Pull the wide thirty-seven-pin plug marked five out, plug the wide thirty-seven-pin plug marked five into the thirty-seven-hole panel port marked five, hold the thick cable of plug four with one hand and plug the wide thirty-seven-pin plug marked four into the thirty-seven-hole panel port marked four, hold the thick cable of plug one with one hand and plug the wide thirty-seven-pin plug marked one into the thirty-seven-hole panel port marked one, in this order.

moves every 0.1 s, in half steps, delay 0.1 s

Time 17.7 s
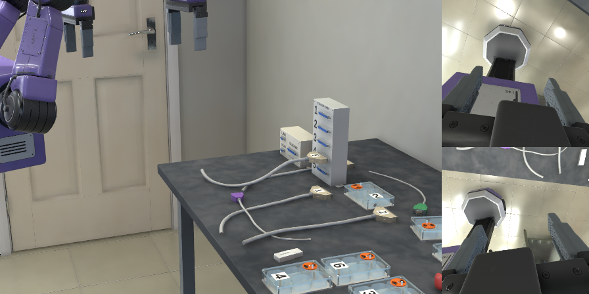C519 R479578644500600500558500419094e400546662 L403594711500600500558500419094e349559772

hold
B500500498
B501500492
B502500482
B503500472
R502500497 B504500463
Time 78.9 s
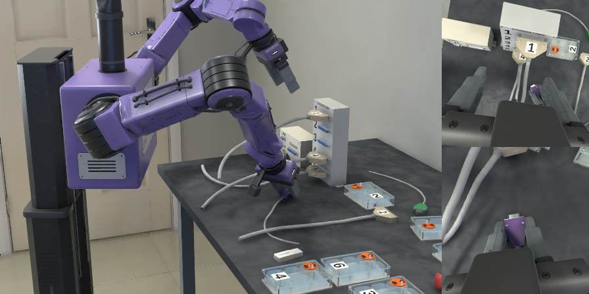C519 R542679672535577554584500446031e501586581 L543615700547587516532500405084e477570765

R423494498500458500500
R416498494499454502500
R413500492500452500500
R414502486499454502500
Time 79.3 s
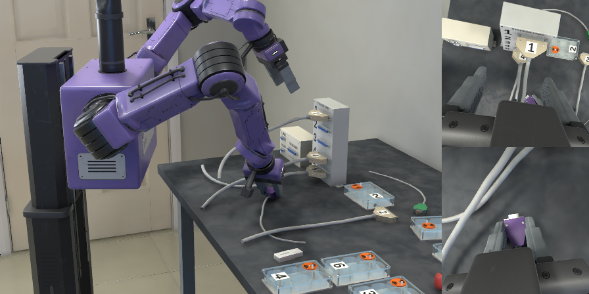C519 R530679672522576561594500467031e498579581 L543616700547587516532500405084e477570765

R415502484499454502500
R425506483499460502500
R438510486499466502500
R459512490500476500500
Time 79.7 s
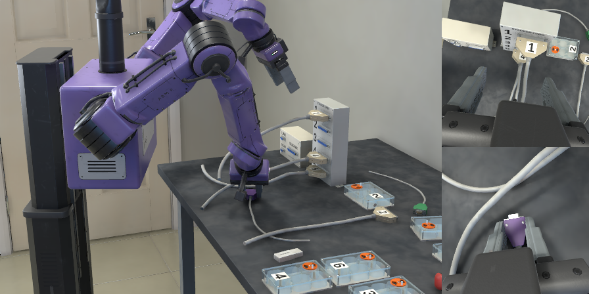C519 R516679670506577564600500491031e493570588 L542615701547587516532500405084e477570765

R478510493
R490506496
hold
hold
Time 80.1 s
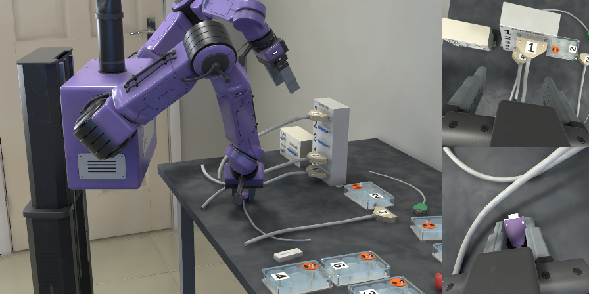C519 R512681669501577564600500499031e493570588 L543616700547587516532500405084e477570765

hold
R500500500500500500514
hold
hold
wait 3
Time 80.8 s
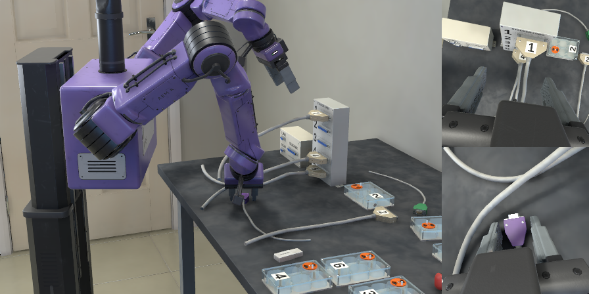C519 R512681669501577564600500499045e493571588 L543615700547587516532500405084e477570765

hold
R499494497
R501488491
R500476481
R501464472
R504448464e448442507
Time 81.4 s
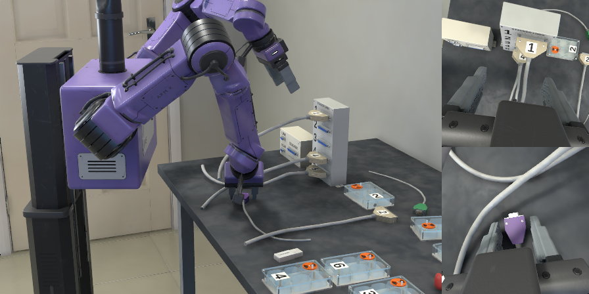C519 R512679668501577564600500499045e492569588 L543616700547587516532500405084e477570765

R510434462
R516420463
R522414469
R523414475
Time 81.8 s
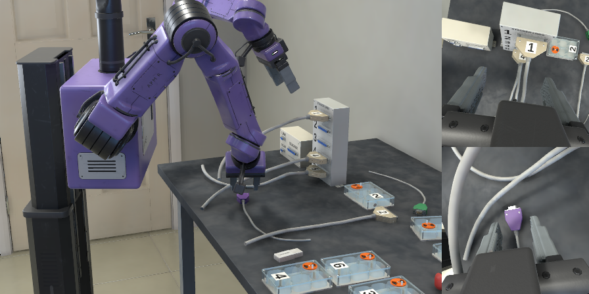C519 R513669662501577564600499499045e482559589 L543615700547587516532500405084e477570765

R525424480
R519442486e455472514
R514460490
R508478495
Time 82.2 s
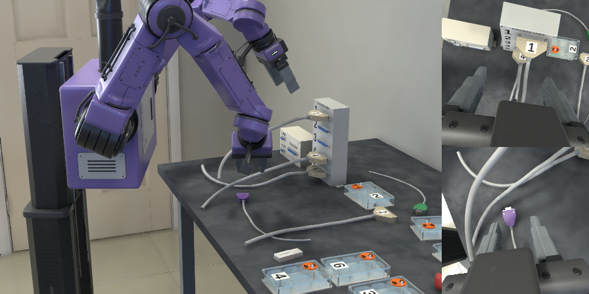C519 R517656658501577564600499499045e471551591 L542615700547587516532500405084e477570765

hold
hold
hold
hold
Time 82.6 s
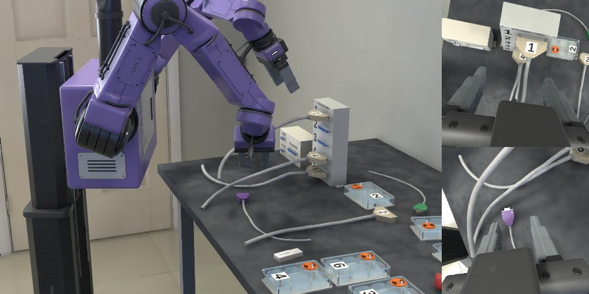C519 R518653657501577564600500499045e469550592 L542616700547587516532500405084e477570765

hold
hold
hold
hold
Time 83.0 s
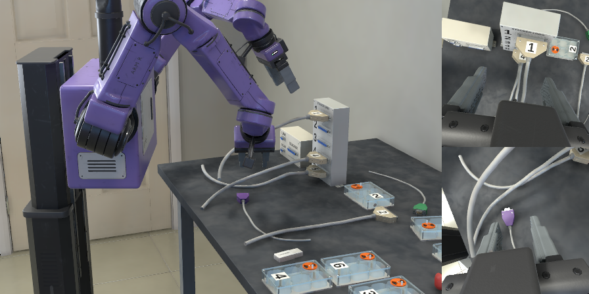C519 R518653657501577564600500499045e469550592 L542616700547587516532500405084e477570765

hold
hold
hold
hold
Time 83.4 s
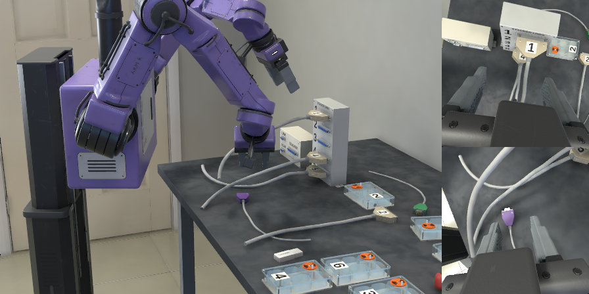C519 R518653657501577564600500499045e469550592 L543615700547587516532500405084e477570765

done
